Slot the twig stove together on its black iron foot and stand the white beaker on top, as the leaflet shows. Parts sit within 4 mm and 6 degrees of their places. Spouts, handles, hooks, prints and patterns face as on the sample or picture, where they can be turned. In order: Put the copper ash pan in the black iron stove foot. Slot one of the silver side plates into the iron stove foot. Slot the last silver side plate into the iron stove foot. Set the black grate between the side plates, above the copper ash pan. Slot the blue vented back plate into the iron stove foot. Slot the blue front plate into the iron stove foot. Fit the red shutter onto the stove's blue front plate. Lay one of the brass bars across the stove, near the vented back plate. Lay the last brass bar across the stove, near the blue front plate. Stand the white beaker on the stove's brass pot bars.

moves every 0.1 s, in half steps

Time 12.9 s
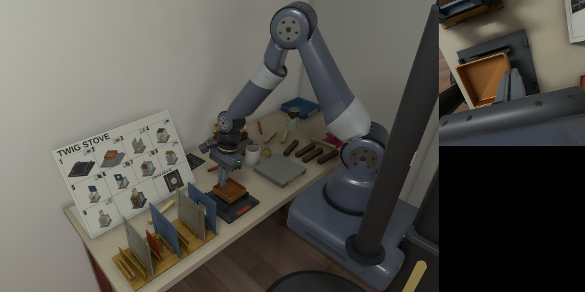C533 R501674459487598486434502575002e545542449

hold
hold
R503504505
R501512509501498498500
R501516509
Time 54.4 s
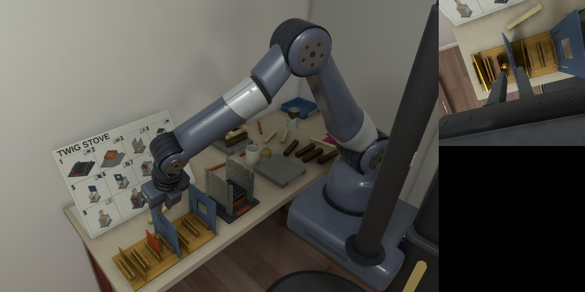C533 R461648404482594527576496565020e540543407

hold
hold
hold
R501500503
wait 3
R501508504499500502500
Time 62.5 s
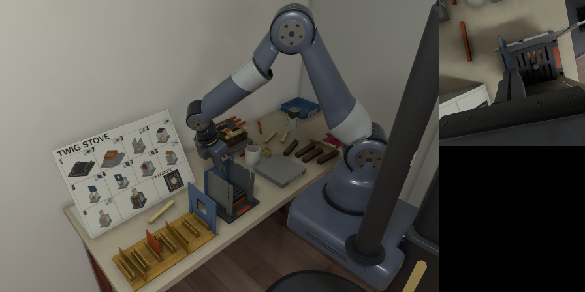C533 R500658464526594522566499425002e542541436

hold
R502502501498500499514
hold
hold
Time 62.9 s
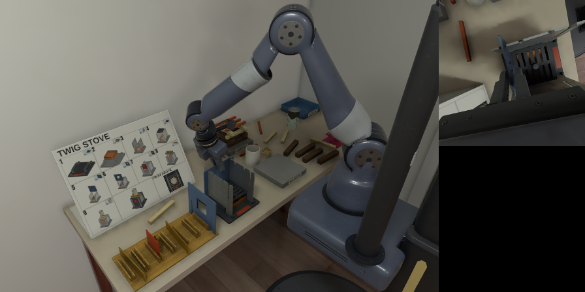C533 R500659464526594521566499425013e541541437

hold
R503492499
R499482497
R492466491
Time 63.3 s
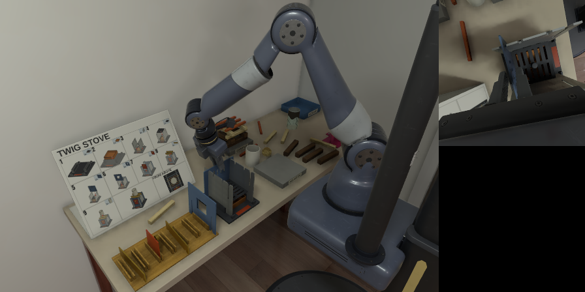C533 R499656463526594521566498425016e542541436

R488450486499498502500
R488448479499488502500
R489458474502474501500
R492474472502466501504
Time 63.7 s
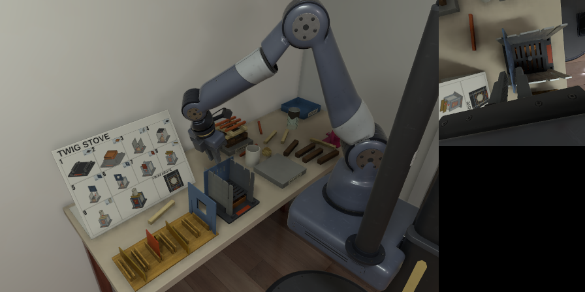C533 R496647458522594525576500434018e547537432

R494486473499464502500
R496492474499464502500
R498494474499464502500
R498496472500464500500
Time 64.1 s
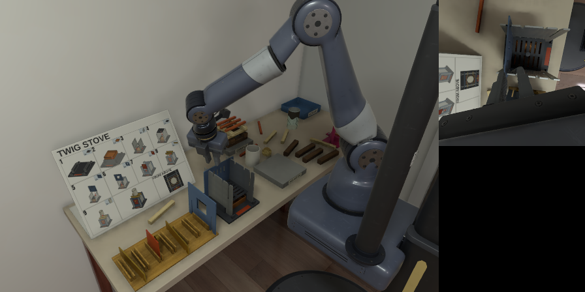C533 R495645453515594529589500455020e551534428

R496498474500464500500
R496498474499464502500
R496496474499464502500
R496496474499464502500
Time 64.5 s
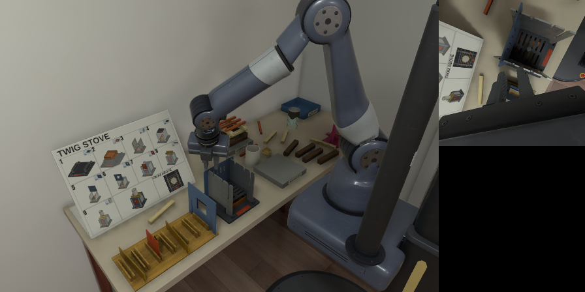C533 R493645446505595532599500484020e554532425

R496496472499464502500
R498496472499464502500
R496496472498464499500
R496496474498466499500
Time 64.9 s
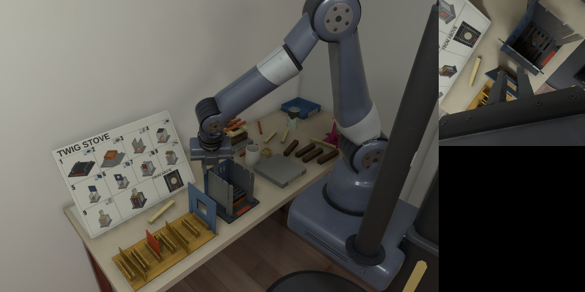C533 R492644441497595532600501508020e557531423

R496496472499464502500
R498496472499464502500
R496496472499464502500
R496498472497464501500
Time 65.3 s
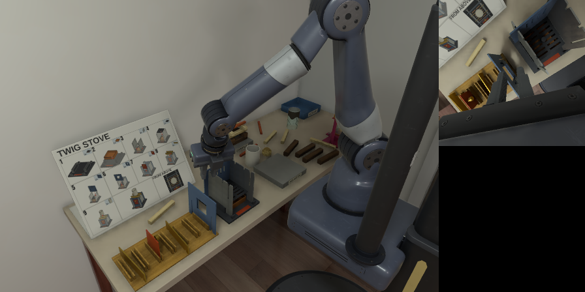C533 R491644434488595529594501535020e560529421

R496498472498464499500
R496504474500466500500
R493512477499466502500
R493520483497472501500
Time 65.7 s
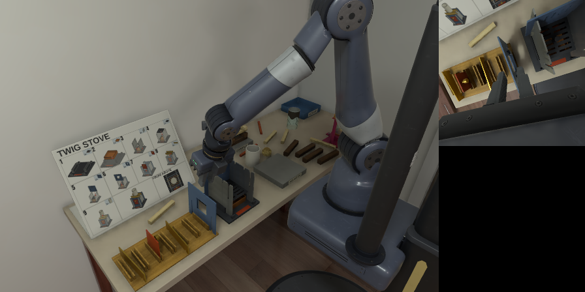C533 R489645428480595523579502561020e561529420

R494522494498484499500
R496518501500494500500
hold
hold
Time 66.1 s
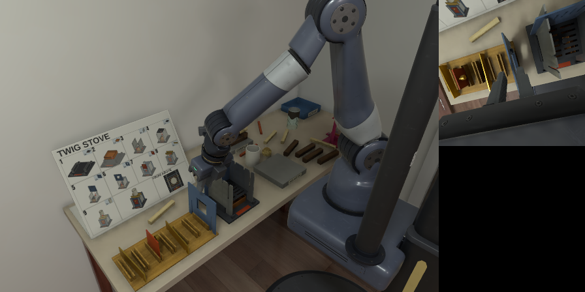C533 R488649427479595522576502565020e558530420

hold
R499508502
R497518503
R496528507
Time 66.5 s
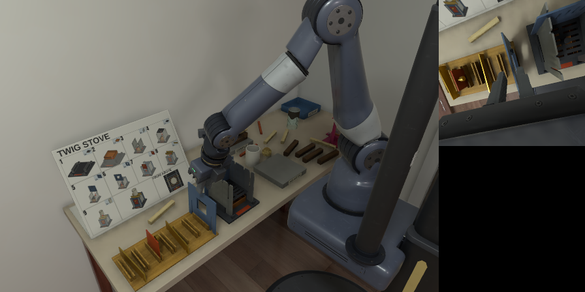C533 R487651428479595522576502565020e557531420

R495532509
R495532509
R495532509
R496526507
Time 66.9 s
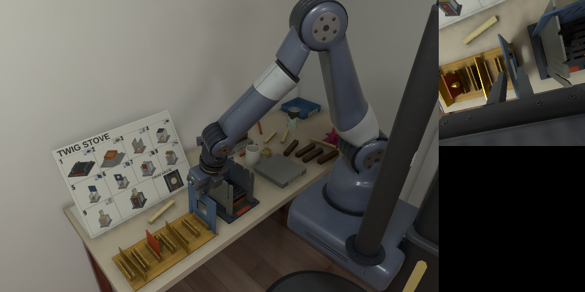C533 R486659429479595522576502565020e550534420

R496518505
R499510504
hold
hold
R502498501500498500480
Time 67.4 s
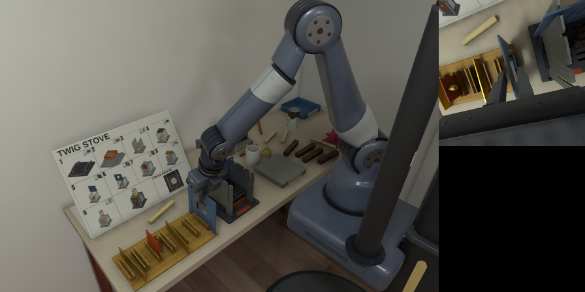C533 R485661430479595522576502565020e548536420

hold
hold
hold
hold
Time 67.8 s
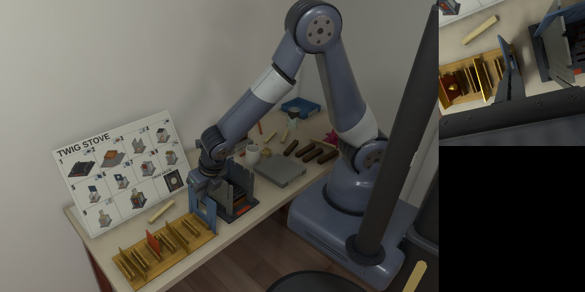C533 R485661430479595522576502565002e548536420

hold
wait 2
R502486501
R502470501
R502444501
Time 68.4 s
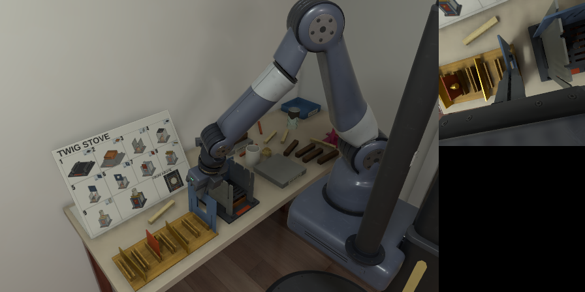C533 R485658430479595522576502565002e550535420

R504426501499502502500
R507410504500510500500
R512404508500518500500
R520414510500526500500
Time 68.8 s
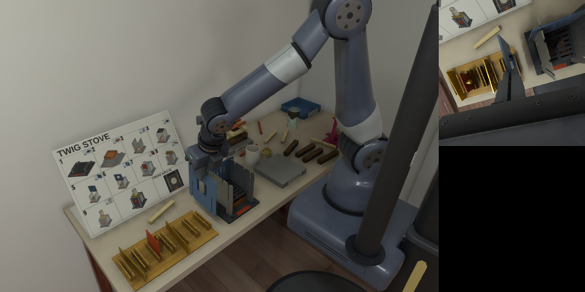C533 R486642431480595523579502561002e563528421

R527432515500534500500
R528448517500538500500
R528460517500540500500
R526468517501538498500
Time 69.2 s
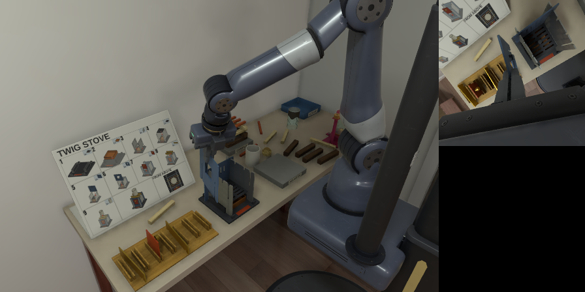C533 R492628434488595528593502536002e571526422

R526474517501538498500
R528478517500538500500
R529480515500538500500
R529484515500538500500
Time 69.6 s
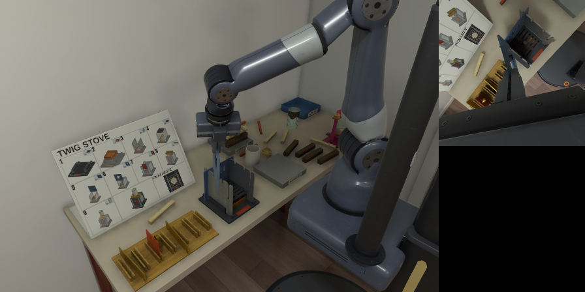C533 R498623437497595530600501507002e574525423

R527486515500538500500
R529486515501538498500
R529488515501538498500
R527490513500538500500
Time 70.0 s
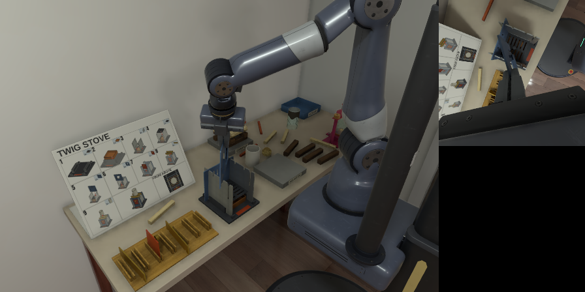C533 R503620440505595530598501482002e576524423

R527492513500538500500
R527492513498538499500
R529494515499538497500
R527496513501536498500
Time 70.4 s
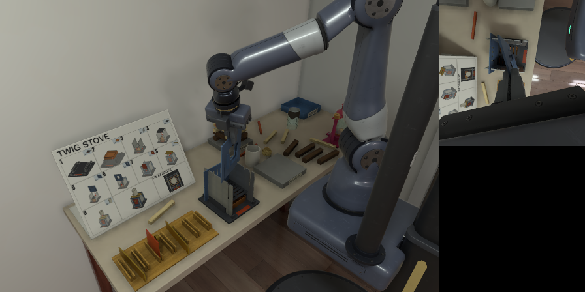C533 R509619443515595527587500451002e577524424

R527498513500536500500
R527506513500538500500
R524514512500534500500
R517522507500524500500
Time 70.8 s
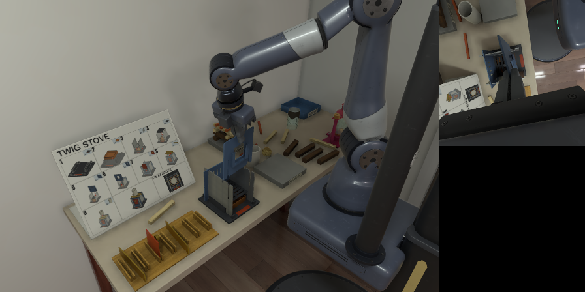C533 R514620445521595522572500431002e577524425

R509522505500512500500
R506514502
hold
R502498501500500500500
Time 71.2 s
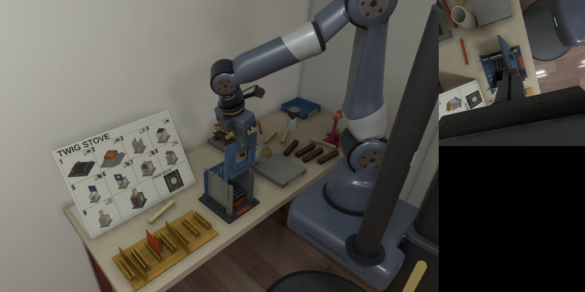C533 R516624446523595521566500425002e575525426

hold
hold
R502506501
R502516501498500499500
R502520501
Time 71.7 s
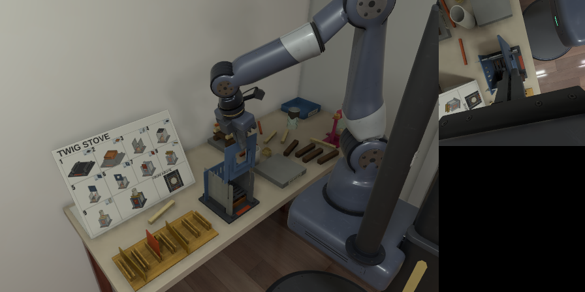C533 R516626446524595520566499425002e574525426

R502520501
R502528501
R502536501
R502544501
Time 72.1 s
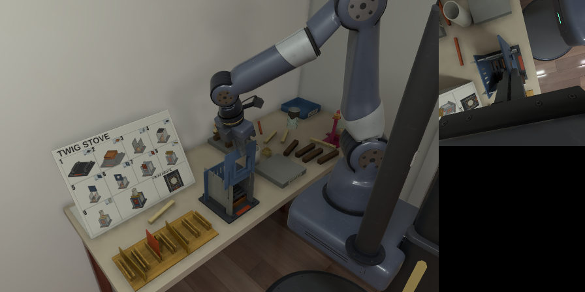C533 R516632446524595520566499425002e570526426

R502550501
R502554501
R502554501
R502554501
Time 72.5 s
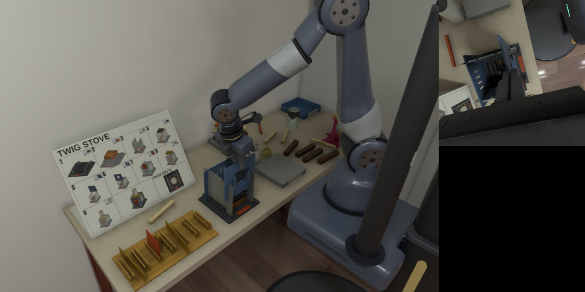C533 R516645446524595520566499425002e562529427

R502552501
R502552501
R502544501
R502532501
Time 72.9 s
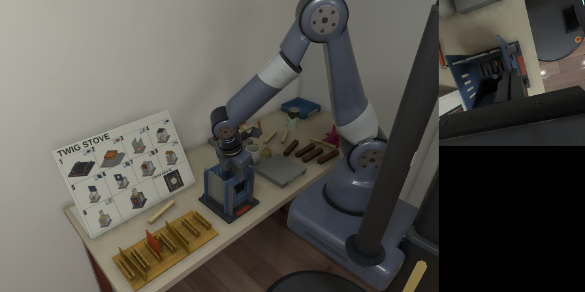C533 R516657446524595520566499425002e553533428

R502518501
hold
hold
R502500501
hold
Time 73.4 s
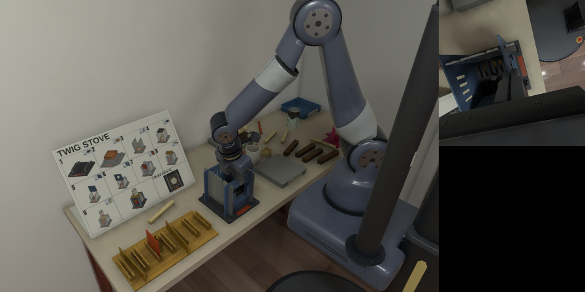C533 R516659446524595520566499425002e551534428

R502502501500502500514
hold
hold
hold
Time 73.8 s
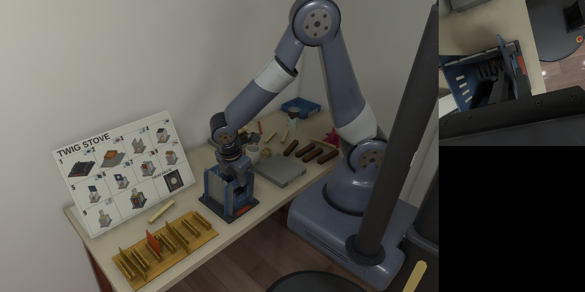C533 R516660446524595520565499424016e551534428

R502496501
R499488497
R495474494
R490456491
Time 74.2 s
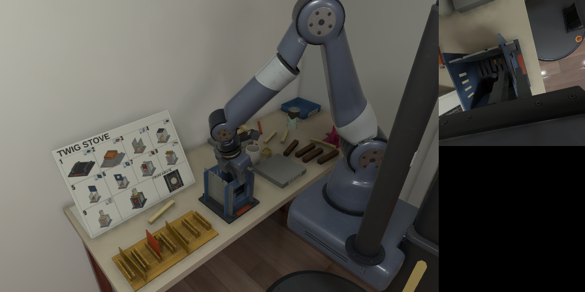C533 R515656445524595520565499424016e552533428

R483446486497500503515
R463456472490500512500
R442472457483500520500
R431492452478500525500
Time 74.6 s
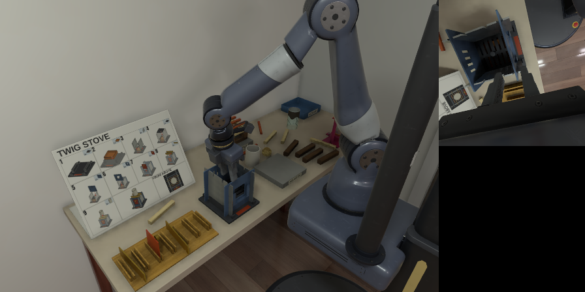C533 R505648437514598511566499424031e558531426

R429506451475500526500
R429510453475500528500
R429508451477500528500
R431508453477500528500
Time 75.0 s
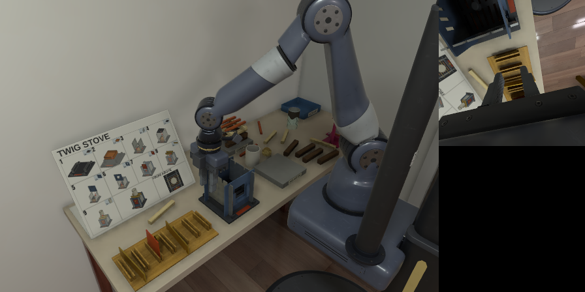C533 R489650427494600494566499425031e555532426

R427508450475500528500
R427508452474502530500
R429510451475502528500
R431518452477500526500
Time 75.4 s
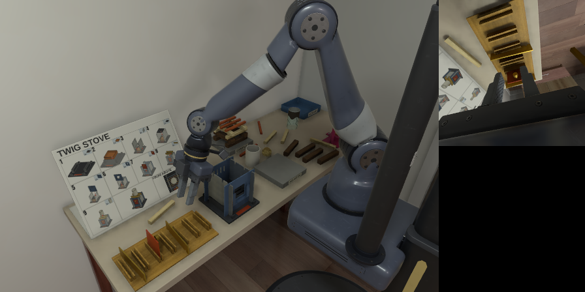C533 R474652417476594478565499424031e548536426

R431530452480500525500
R442544459483502520500
R456552467490502514500
R473544479494500506500
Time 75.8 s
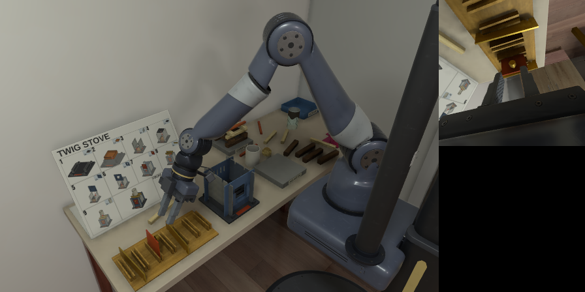C533 R460663407462586467565499424031e537544425

R486530490497500503500
R497514497
hold
hold
hold
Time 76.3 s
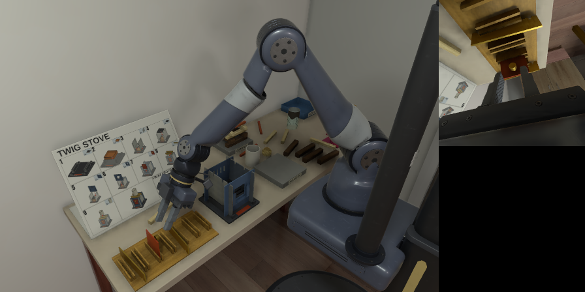C533 R459665406461586466565499424031e533547425

R499506497
R495514494
R493522489
R491524489
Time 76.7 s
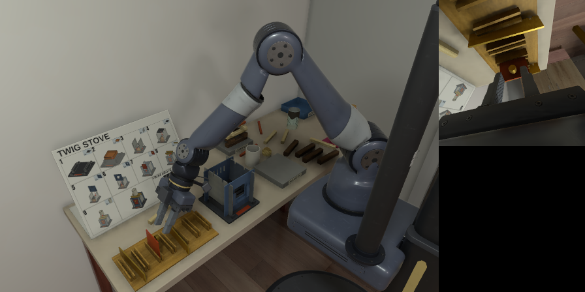C533 R458669405461586466565499424031e531549424

R488526490
R490524491
R492520491
R494514494
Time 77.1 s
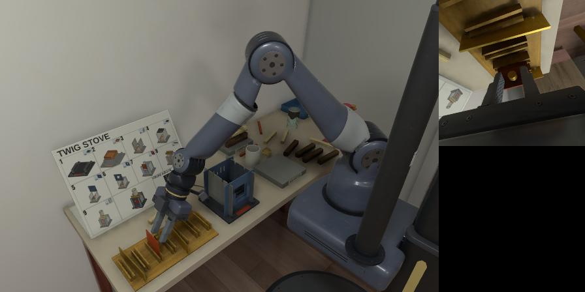C533 R456674403461586466565499424031e527553422

hold
hold
R502498501
R502498501500498500469
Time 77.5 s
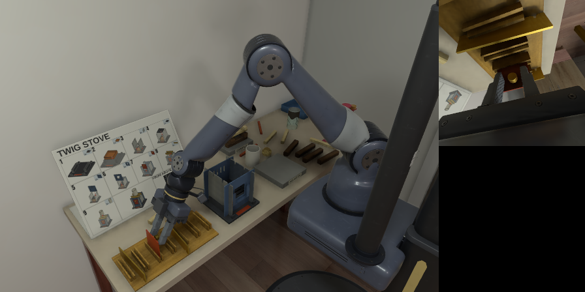C533 R455675402461586466565499424031e526554422

hold
hold
hold
hold
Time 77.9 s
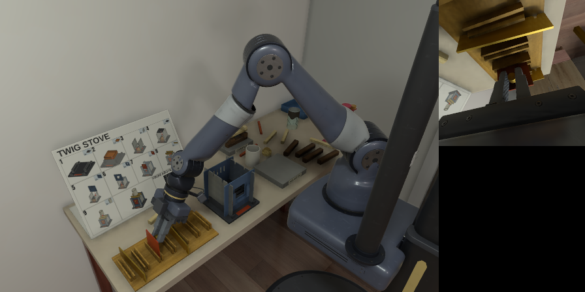C533 R455675402462586466566499425014e526554422

hold
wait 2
R503486499
R503470499
R504450501500502500500
